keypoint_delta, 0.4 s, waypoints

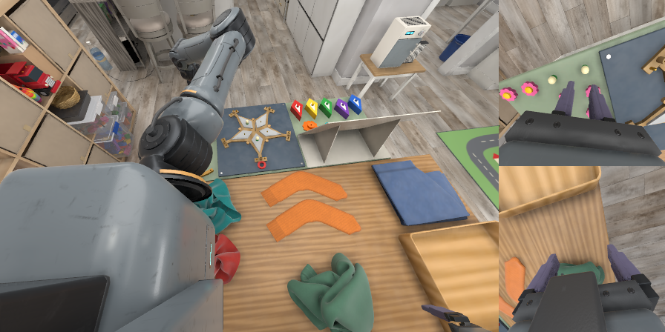R 478 559 -188, 14 99 3, 5 2 -100, 94. L -242 646 664, 0 100 0, 93 0 -38, 30. Base. Head 86 63. Camera 706, 0 89 45, 100 0 0

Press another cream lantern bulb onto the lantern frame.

R500500500500501500500501500 L437508516500499500500499500 B500500500
